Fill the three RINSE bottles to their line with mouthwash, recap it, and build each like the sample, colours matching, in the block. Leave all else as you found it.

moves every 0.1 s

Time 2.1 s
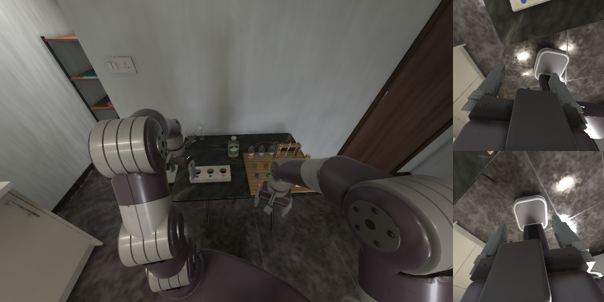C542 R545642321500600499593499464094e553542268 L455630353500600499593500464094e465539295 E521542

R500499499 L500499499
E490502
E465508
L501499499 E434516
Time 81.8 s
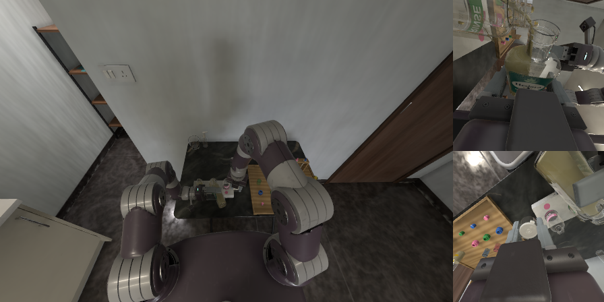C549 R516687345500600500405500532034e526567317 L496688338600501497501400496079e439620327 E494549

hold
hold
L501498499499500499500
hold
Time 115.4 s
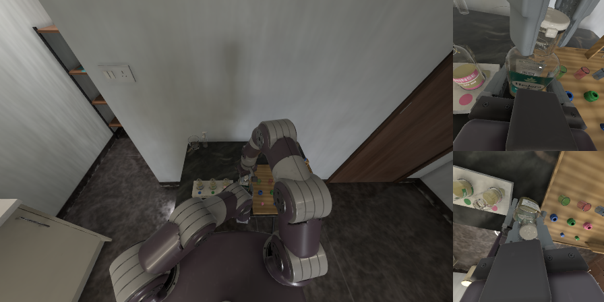C549 R529686360499600500590501544034e535570324 L528708364513538592599500486079e509619301 E494549

R499499499500542499500
R499499499500550500500
R500499499499552500500
R500499499499552500500
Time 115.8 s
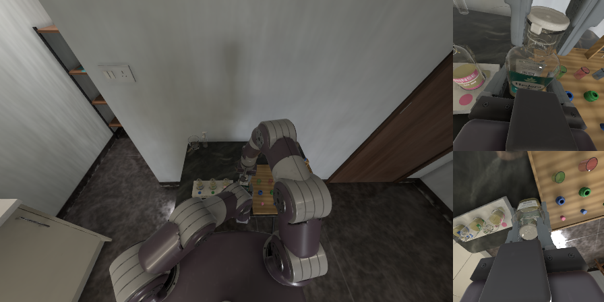C549 R529687360500600500597500474034e535570324 L528708364513538591599500485079e509618301 E494549

R499499499499552500500
R499499499500552500500
R499499499500552501500
R499499499500553501500
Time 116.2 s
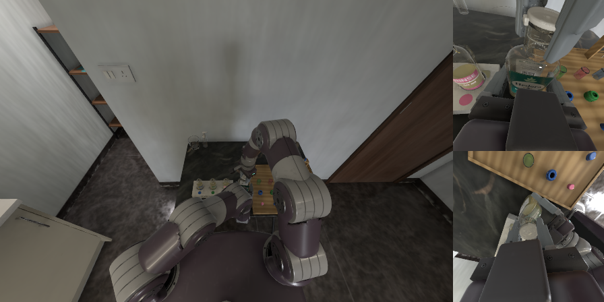C549 R529687360500600500558500419034e535570324 L528708364513538591599500485079e509619301 E494549

R499499499499553501500
R499499499499552501500
R499499499500552501500
R498499499500552501500
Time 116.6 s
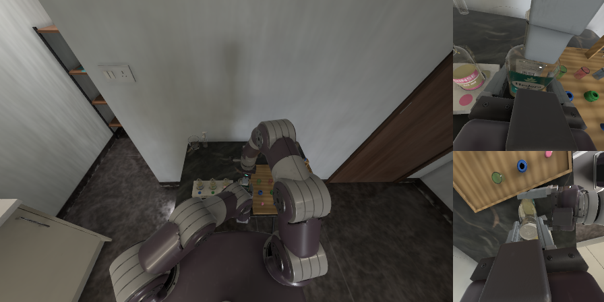C549 R529687360501600499473500404034e534570324 L528708364513538591599501485079e509618301 E494549

R498499499500552501500
R499499499500552501500
R499499499500549501500
R499499499500531501500
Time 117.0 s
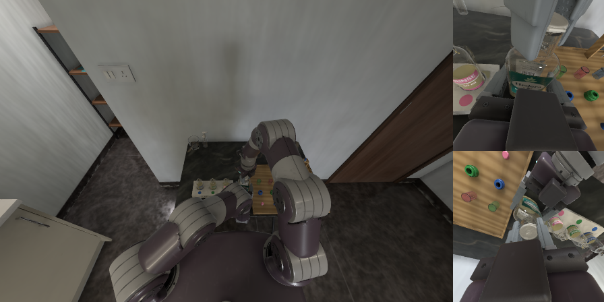C549 R529687360501600499415500448034e534570324 L528708364514538591599501485079e509618301 E494549

R499499499501512501500
R499499499
hold
R499499499500503500522
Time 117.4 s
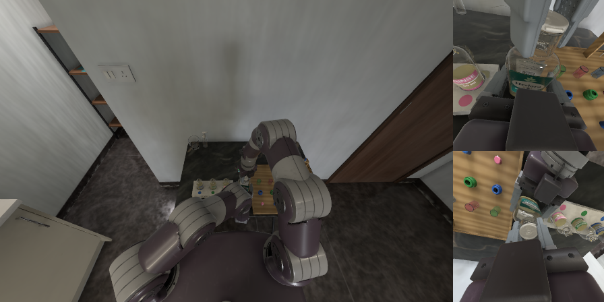C549 R529687360500600500411500455034e535570324 L528708364515538591599500484079e509618301 E494549

hold
hold
hold
R499496500
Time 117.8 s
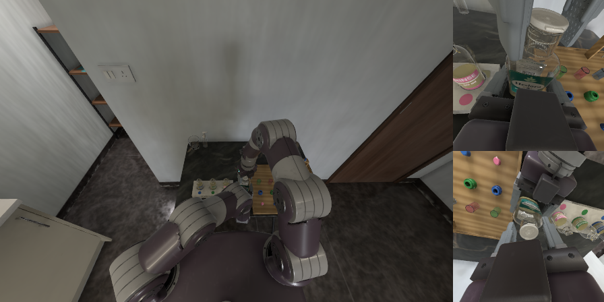C549 R529687359500600500410500457056e535570324 L528708364513538591599500486079e509619301 E494549

R499484500
R501472500500499500478
R510470502500494500500
R521474507501488500500 L499499501
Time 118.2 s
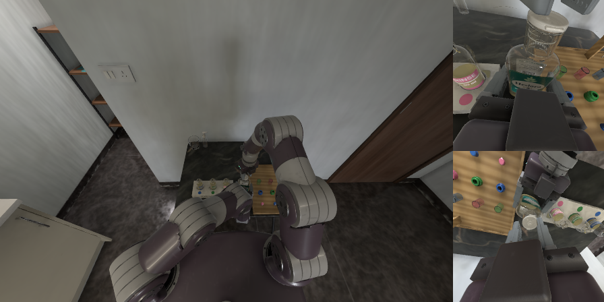C549 R531677360500600500411500454034e537564320 L528708364513538592599500486079e509619301 E494549

R534485513503481499500 L499493507501499500500
R544495517504475498500 L500487517502498499500
R548499519504473497500 L499489532502496499500
R549500520505473496500 L498495545501494500500
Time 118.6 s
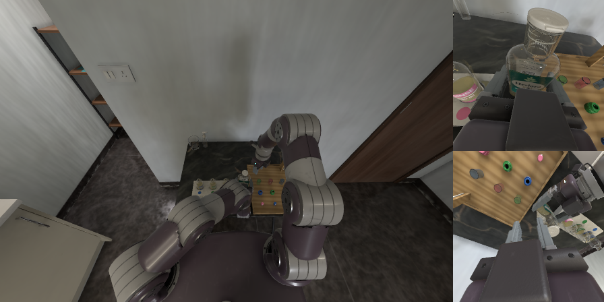C549 R548674367500600505431504427034e546563320 L528704372510536593599500489079e507618304 E494549

R549500519506473495500 L497498550500493500500
R549499518505473495500 L496498550500493500500
R549499518505472494500 L493498549500494499500
R549499518504472492500 L488499547500494499500
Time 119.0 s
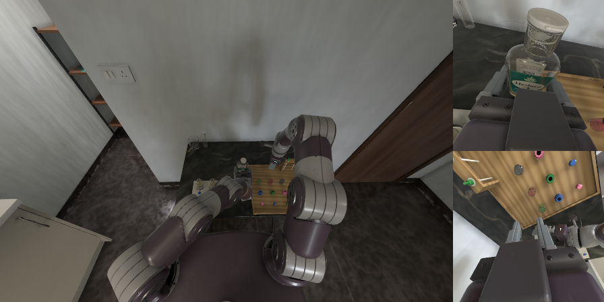C549 R566674374501599512462511408034e558566322 L527704391501536593600500499079e502625311 E494549

R549499519503471491500 L484500543500494500500
R549499519502470491500 L482501536500495500500
R550499518502470490500 L487505522500497499500
R550499518502470489500 L494509508
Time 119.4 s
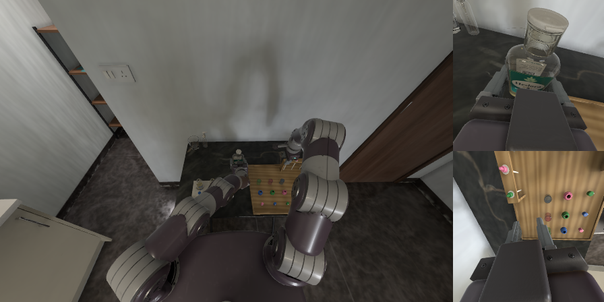C549 R591674384507598518512517402034e568572324 L520706409493537593600500507079e496636315 E494549

R549499518502469489500 L498506500
R549499518501469488500
R549499519501469487500
R549500519500469487500
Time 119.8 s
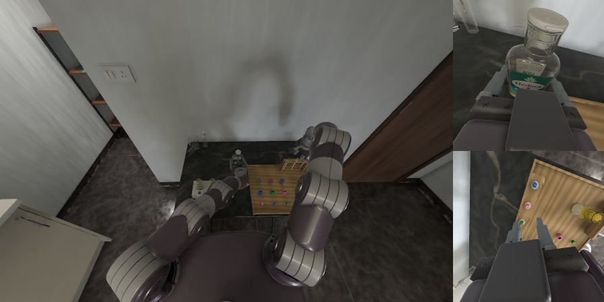C549 R609674391512597523552514416034e578581327 L520708410493536593600500507079e495639315 E494549

R547502518500470486500
R542506515500474487500
R526514509500484491500
R509521504500493496500
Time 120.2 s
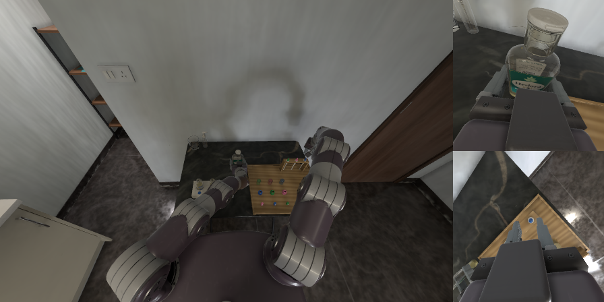C549 R629677399518594528584501445034e585594329 L520708410493536593600500507079e495639315 E494549

R501515501
hold
hold
hold
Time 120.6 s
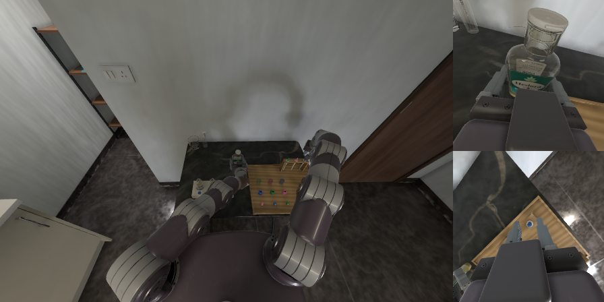C549 R630681399518594529585500447034e586597329 L520708410493536593600500507079e495639315 E494549

hold
hold
hold
hold
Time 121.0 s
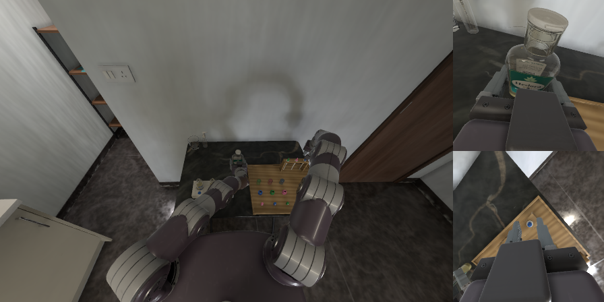C549 R630682399518594529585500447034e586597329 L520708410493536593600500507079e495639315 E494549

hold
R498510498 L499501498500500500516
R497520498
R497523498
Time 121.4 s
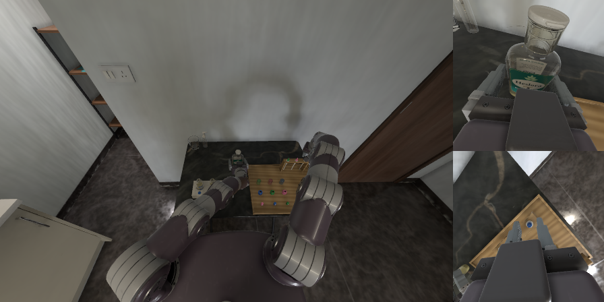C549 R629685399518594529585500447034e586600330 L520708410493536593600500507094e495640315 E494549

R499520498501499499466 L499496498
R499511498 L500487489
R499502498500500500500 L501477478
L501468470500499500500
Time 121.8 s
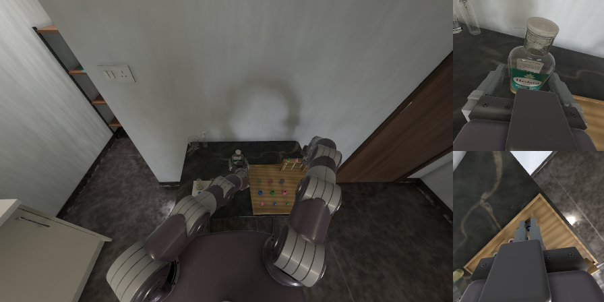C549 R629692399519594530585500447010e586604330 L520705407493536593600500507094e497630315 E494549

L501463468
L497457475
L493454485
L491459494
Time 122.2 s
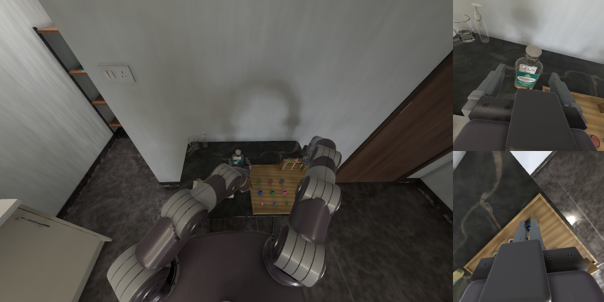C549 R629692399518594529585500447010e586604330 L520686395494537593600500507094e500606313 E494549

L491467498
L494480500
hold
hold
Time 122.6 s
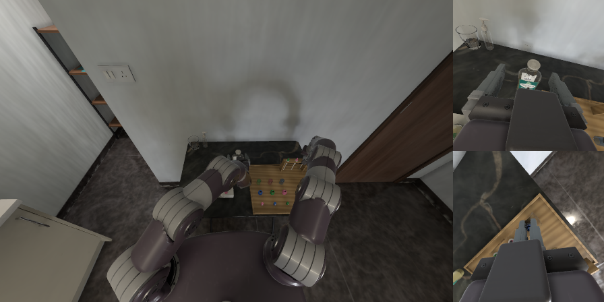C549 R629692399519594529585500447010e586604330 L517677395493537593600500508094e499597312 E494549

hold
hold
hold
hold
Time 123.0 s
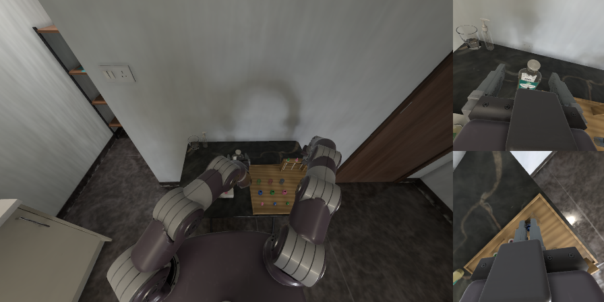C549 R629692399518594529585500447010e586604330 L517677395493537593600500508094e499598312 E494549

L498498499
hold
L499499499
hold
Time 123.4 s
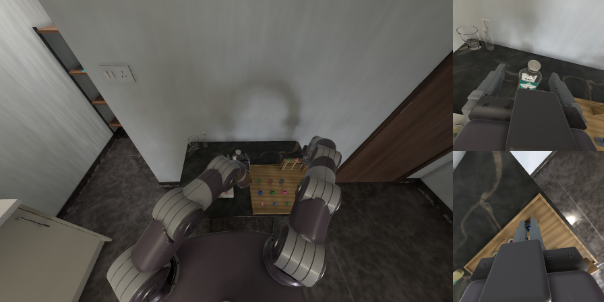C549 R629692399519594529585500447010e586604330 L517677395493537593600500508094e499597312 E494549

hold
R499496498 L488499491501502500460
R499490498 L476498483502505500460
R498482499 L467498477503507500465
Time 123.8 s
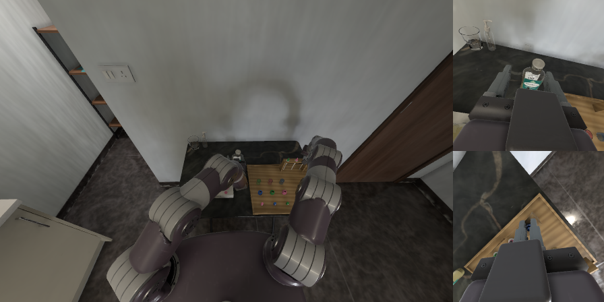C549 R629690399518594529585500447010e586602330 L512677391496535593600500504056e496595312 E494549

R498478499 L462498473504509500500
R499476499 L460499471504509499500
R499475499 L460499471504509499500
R499469499 L460499471504510500500
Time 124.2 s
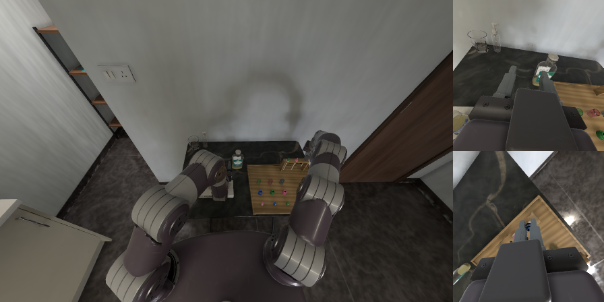C549 R629681399518594529585500447010e586596329 L496676379509531595600499491050e485591313 E494549

R499463499 L460499470504510500500
R499460498 L460499470504509499500
R497459498 L459499470504509499500
R488461496500498500500 L459499471504510499500
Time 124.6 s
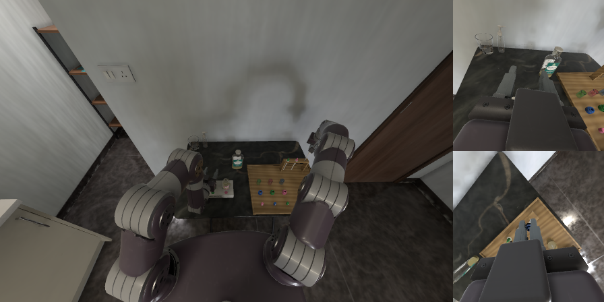C549 R629664399518594529585500447010e584585327 L479676366522526594597499477050e468593317 E494549

R476466494500497500500 L459500470504510499500
R461479491500495500500 L460500470503509500500
R449492488499492500500 L461502471503509500500
R445498487499491500500 L467509474504508499500
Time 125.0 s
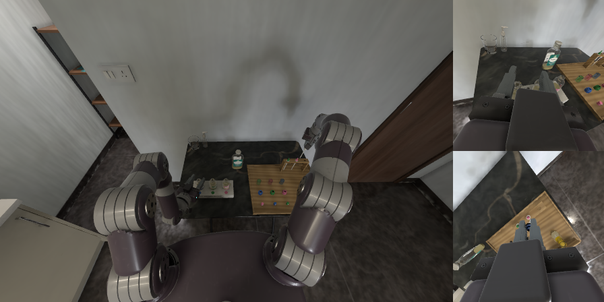C549 R614655396517594531589499454010e576571322 L463676354535522591593500464050e439597316 E494549

R444500487499490501500 L475519480503506499500
R444501487499490501500 L485531488501504500500
R445501487500489500500 L493539494501502500500
R445501488500488500500 L498537497
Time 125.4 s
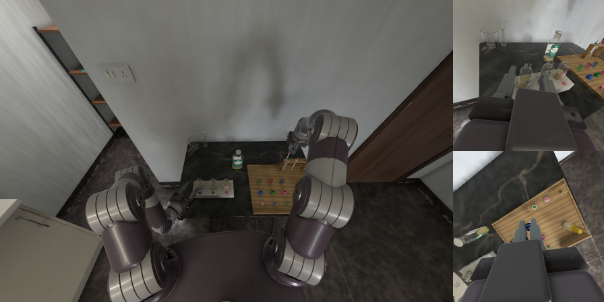C549 R591655390513594533595498467010e565561318 L457689349541519589591500458050e424612313 E494549

R444501488499487501500 L499529498
R444501487499487501500 L499516498
R444502487500487500500 L500505498
R443502486500487500500
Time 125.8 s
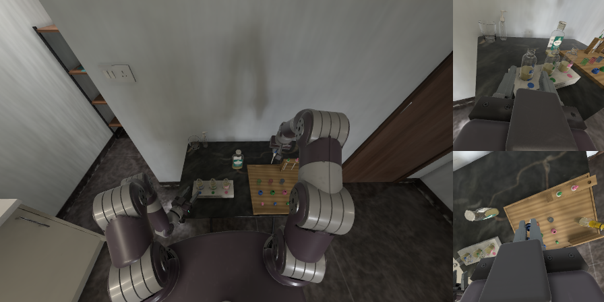C549 R567656385507594535599498486010e554556314 L456697348541518589591500458050e424621312 E494549

R443502486499487501500
R444502487499487501500
R444501487500486501500
R443501487500486501500
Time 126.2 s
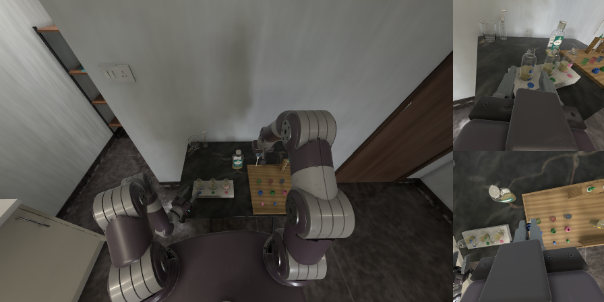C549 R543657380500594535600498505010e544554311 L456697349541519589591500458050e424620312 E494549

R443502487499487501500
R443502486499487502500
R443501486500487502500
R443501487500487502500
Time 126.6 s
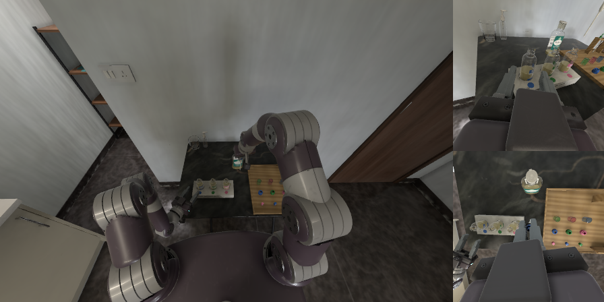C549 R522658375494594534598499521010e535554309 L457697349541519589591500458050e425620312 E494549

R444501486500487501500
R444501486500486501500
R443501486500486502500
R443502486500487502500
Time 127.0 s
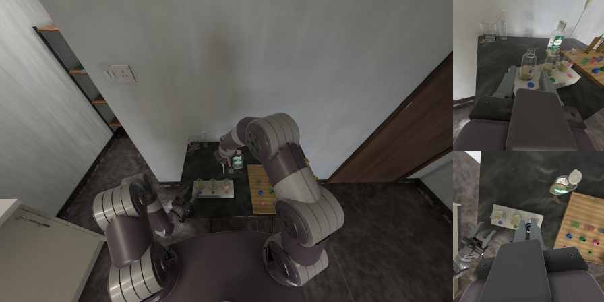C549 R495658370486594532591499542010e525555307 L457697349541519589591500458050e425620312 E494549

R444502486500487501500
R444501486500487501500
R445501486500487501500
R453501487500488501500
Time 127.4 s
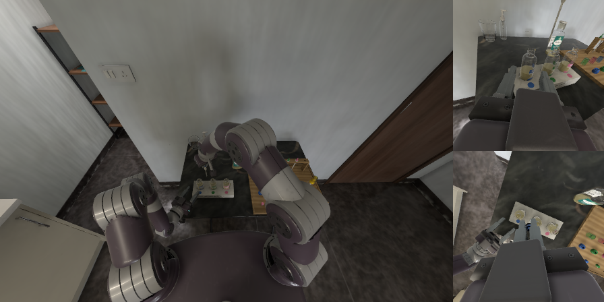C549 R471659364481594528581499558010e514559306 L457697349541519589591500458050e425620312 E494549

R464500490500491501500
R480500494500495501500
R493500497
hold
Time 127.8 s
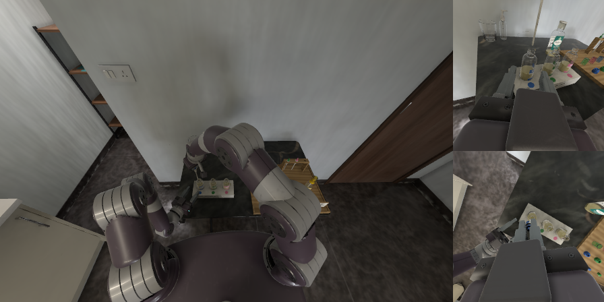C549 R461659362478594526576500565010e510561306 L457697349541519589591500458050e425620312 E494549

hold
hold
hold
hold
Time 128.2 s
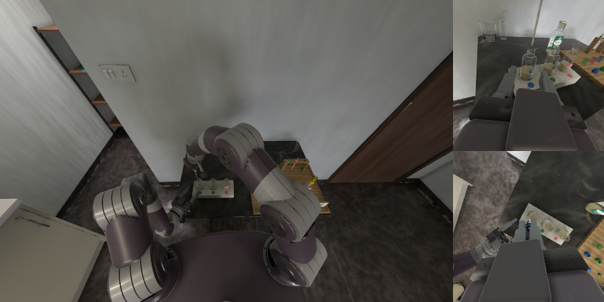C549 R461659362478594526576500565010e509561306 L457697349541519589591500458050e425620312 E494549

R502499500
R503499500 L502499500
hold
R502499499
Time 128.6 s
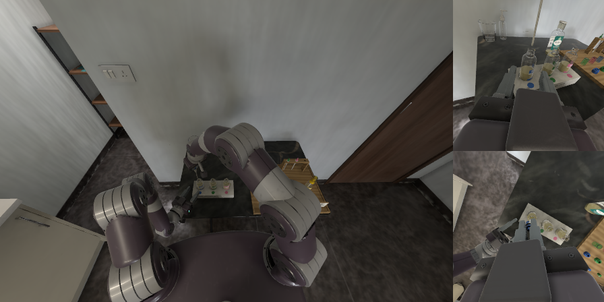C549 R462659362478594526576500565010e510561306 L457697349541519589591500458050e425620313 E494549

hold
hold
R503503500
R504509501
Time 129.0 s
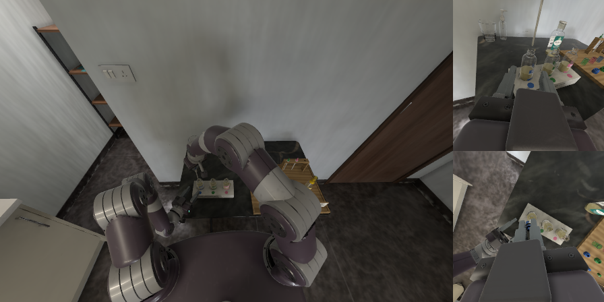C549 R462660362478594526576500565010e510561306 L457697349541519589591500458050e425620313 E494549

R504520501
R502529500
R501535499
R501536499
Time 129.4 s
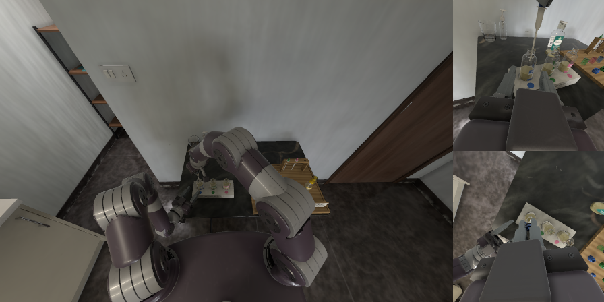C549 R463672362478594526576500565010e507568310 L457697349541519589591500458050e425620313 E494549

R501532499
R501526499
R502522499
R502520499
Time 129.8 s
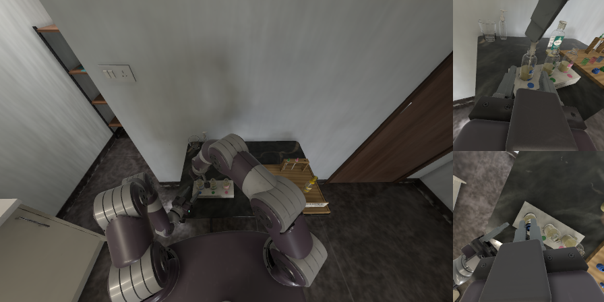C549 R463685362478594526576500565010e504577314 L457697349541519589591500458050e425620313 E494549

R501512499
hold
hold
hold
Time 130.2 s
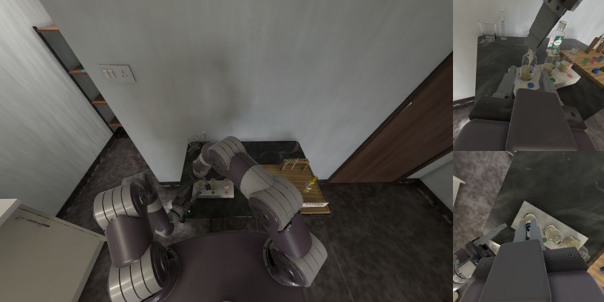C549 R463688362478594526576500565010e503579314 L457697349541519589591500458050e425620313 E494549

hold
hold
hold
hold
